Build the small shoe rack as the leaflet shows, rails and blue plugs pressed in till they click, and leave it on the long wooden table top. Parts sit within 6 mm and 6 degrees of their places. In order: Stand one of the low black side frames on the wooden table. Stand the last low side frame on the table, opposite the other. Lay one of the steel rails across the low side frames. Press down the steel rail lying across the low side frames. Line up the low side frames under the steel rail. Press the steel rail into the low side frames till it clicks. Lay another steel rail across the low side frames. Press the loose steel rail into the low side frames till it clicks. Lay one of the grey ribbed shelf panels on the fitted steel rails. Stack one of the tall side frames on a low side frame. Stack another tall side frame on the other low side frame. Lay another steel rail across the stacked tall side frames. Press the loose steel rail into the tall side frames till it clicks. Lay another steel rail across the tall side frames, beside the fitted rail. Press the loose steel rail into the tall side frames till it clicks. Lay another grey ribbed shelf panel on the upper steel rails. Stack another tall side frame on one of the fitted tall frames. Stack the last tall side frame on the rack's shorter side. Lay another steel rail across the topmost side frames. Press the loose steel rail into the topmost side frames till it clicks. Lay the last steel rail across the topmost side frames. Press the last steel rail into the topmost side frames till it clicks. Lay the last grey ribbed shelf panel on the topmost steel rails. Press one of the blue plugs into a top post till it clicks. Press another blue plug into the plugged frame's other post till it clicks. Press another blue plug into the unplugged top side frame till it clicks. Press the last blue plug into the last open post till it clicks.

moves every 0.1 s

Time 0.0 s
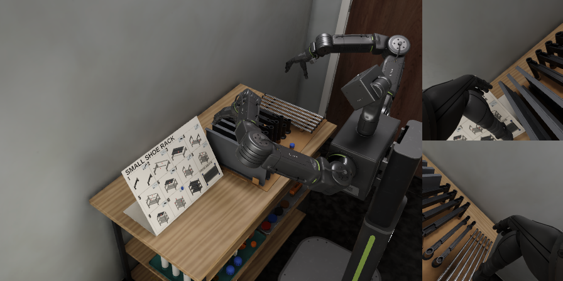C543 R600780666500600500418500557081t513490603i518589604m503590605r489590602l476588586e694737646 L520793589500600500582500443081t513510603i518411604m503410605r489410602l476412586e537743499

R501499499 L501499499
R501498499 L501498499
R501494499e499494500 L500494499e500495501
R500488499e498488500 L500489499e500490501
R500482498e498481500 L500482498e499483501
R500476498e498477500 L501477498e500478501
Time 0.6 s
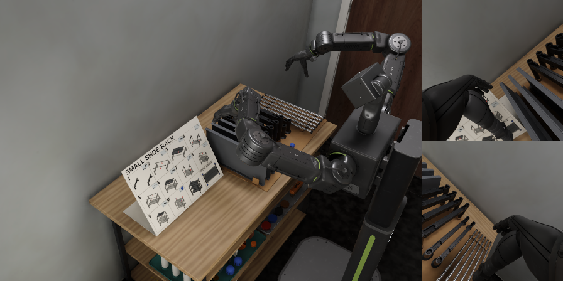C543 R599777666500600500418500557081t513490603i518589604m503590605r489590602l476588586e694734646 L520790589500600500582500443081t513510603i518411604m503410605r489410602l476412586e537740500

R501471498e499474500 L501471498e500475500
R501469499e499472499 L501469499e500473501
R501469499e499472500 L501469499e500473501
R501471499e498472500 L500471499e500473501
R501472499e498473500 L500472499e500474501
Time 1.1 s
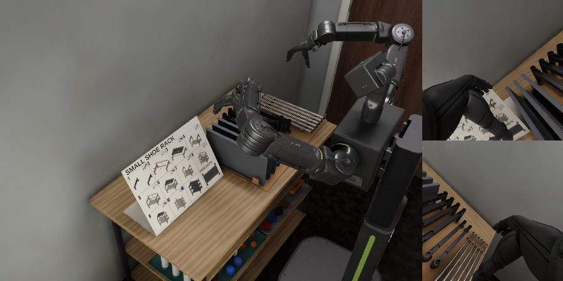C543 R600765666500600500418500557081t513490603i518589604m503590605r489590602l476588586e694723646 L520777589500600500582500443081t513510603i518411604m503410605r489410602l476412586e537729499

R501474499e499474500 L500474499e500475501
R500474498e498474500 L501474499e500475501
R500475498e498474500 L501474499e500475501
R500475498e498474500 L501475499e499476501
R501475499e499475501 L500475498e499476501
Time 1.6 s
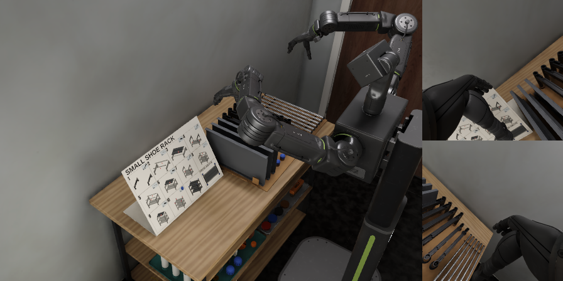C543 R599754666500600500418500557081t513490603i518589604m503590605r489590602l476588586e694712646 L520766589500600500582500443081t513510603i518411604m503410605r489410602l476412586e538718500

R501474499e499474501 L500474498e499475501
R501472499e499473500 L501473498e500473501
R501473498e499473500 L501473499e500474501
R501473498e499473500 L501474499e500475501
R501474498e498473500 L500474499e499475501
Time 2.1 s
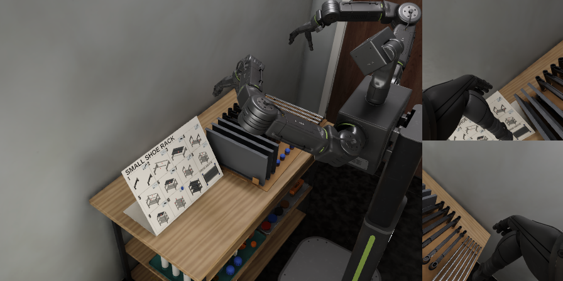C543 R600743666500600500418500557081t513490603i518589604m503590605r489590602l476588586e694701646 L520756589500600500582500443081t513510603i518411604m503410605r489410602l476412586e538707499

R501474499e498473500 L500474499e499474501
R500473499e498473500 L501473498e500474501
R500474499e498474501 L501474498e500475501
R501474498e498474501 L501474498e500475501
R501473498e499473500 L501473499e499474501
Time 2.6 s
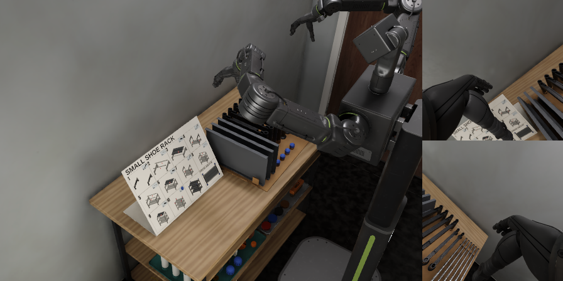C543 R599732666500600500418500557081t513490603i518589604m503590605r489590602l476588586e694690646 L520745589500600500582500443081t513510603i518411604m503410605r489410602l476412586e538696499

R501473498e499473500 L501474499e499474501
R501476499e498474501 L501477499e499475501
R501482499e499478502 L500483498e499480501
L500489498e499487501
R500495498
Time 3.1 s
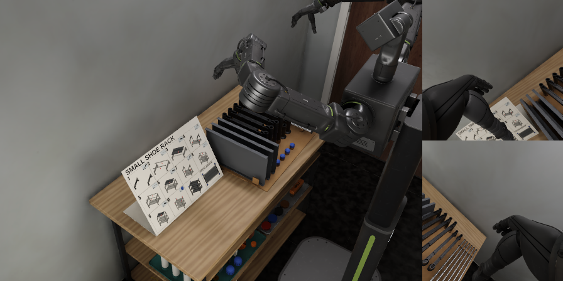C543 R600723666500600500418500557081t513490603i518589604m503590605r489590602l476588586e695681646 L520736589500600500582500443081t513510603i518411604m503410605r489410602l476412586e537686499

hold
hold
hold
hold
B500506500
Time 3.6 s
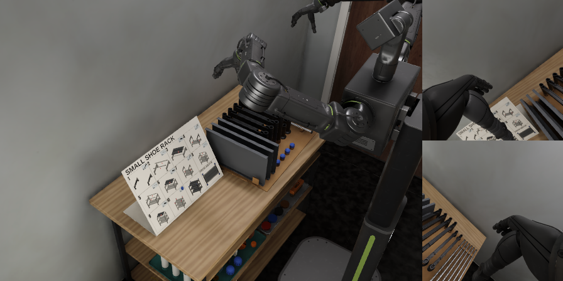C543 R599723666500600500418500557081t513490603i518589604m503590605r489590602l476588586e694680646 L520736589500600500582500443081t513510603i518411604m503410605r489410602l476412586e537686499

R501499499 B501516499
B502528498
B503538497
B504548497
B504556497
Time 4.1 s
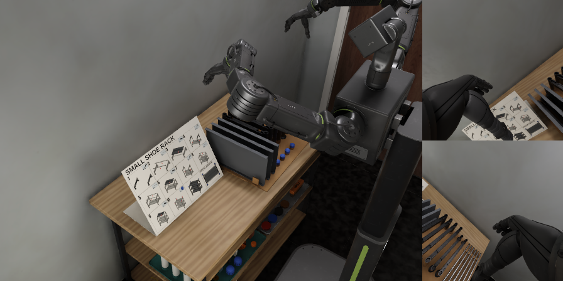C543 R589723652500600500418500557081t513490603i518589604m503590605r489590602l476588586e685679634 L509736576500600500582500442081t513510603i518411604m503410605r489410602l476412586e527686488

B505563496
B505566496
B505568496
R501499499 B504567496
B505564496
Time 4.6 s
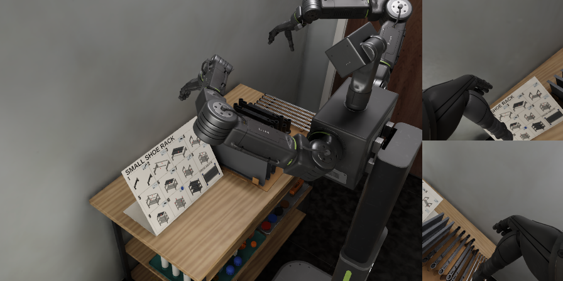C543 R569723627500600500419500559081t513490603i518589604m503590605r489590602l476588586e666680608 L488736552500600500581500441081t513510603i518411604m503410605r489410602l476412586e506686464

B504559496
B504552497
B503543497
B503533498
B501522499
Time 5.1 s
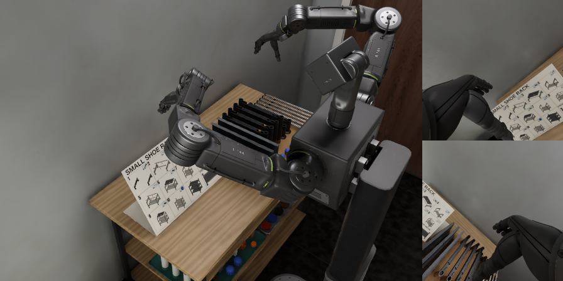C543 R555723609500600500420500559081t513490603i518589604m503590605r489590602l476588586e651680588 L473736535500600500580500440081t513510603i518411604m503410605r489410602l476412586e489686447

B501510499
hold
hold
hold
hold
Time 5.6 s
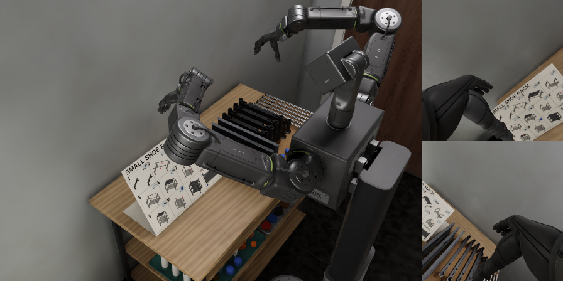C543 R556723610500600500420500560081t513490603i518589604m503590605r489590602l476588586e650680586 L474736536500600500580500440081t513510603i518411604m503410605r489410602l476412586e488686445

hold
hold
R502500499500501500500
R507503505499503501500
R512507511497507502500
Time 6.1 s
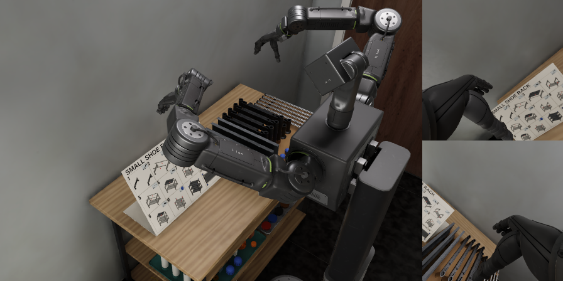C543 R556724610500600499421500561081t513490603i518589604m503590605r489590602l476588586e650681586 L473736535500600500580500440081t513510603i518411604m503410605r489410602l476412586e488686445

R518512516495511503500
R524519520493514504500e517523504
R527527522491517505500e520530505
R528536522488520506500e521538506
R526547519485521506500e519547508
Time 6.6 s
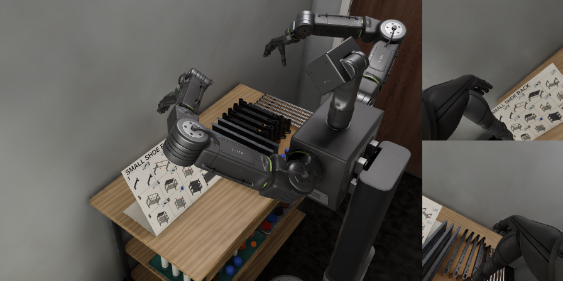C543 R566734619491599487437504577081t513490603i518589604m503590605r489590602l476588586e658692588 L473736535500600500580500440081t513510603i518411604m503410605r489410602l476412586e488686445

R519557513483521506500e513555510
R509566503481520505500e506563512
R494573491480518505500e496566515
R477576476479514504500e484572516
R460575460480510502500e467573518
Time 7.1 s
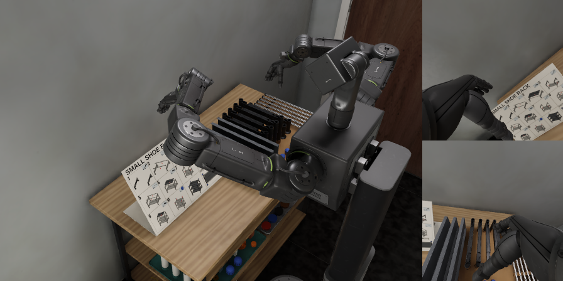C543 R565763617477590463458525587081t513490603i518589604m503590605r489590602l476588586e660717593 L474736535500600500580500440081t513510603i518411604m503410605r489410602l476412586e488686445

R444568444483505500500e453570518
R432558430487500499500e437558518
R425547418491495498500e425548515
R425536411497491498500e415532512
R429526407503489498500e408517508
